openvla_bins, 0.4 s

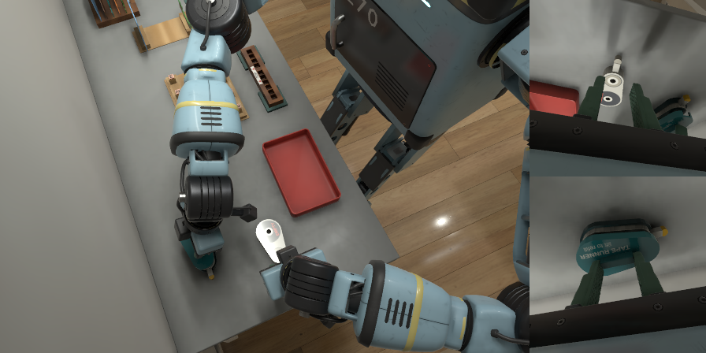R -140 132 809, -24 48 84, 38 85 -37, 41. L 39 176 787, -14 9 99, -92 36 -16, 34. Base. Camera 856, 0 -40 -92

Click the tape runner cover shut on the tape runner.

128 129 129 128 128 128 72 131 128 129 127 128 127 79 128 128 128
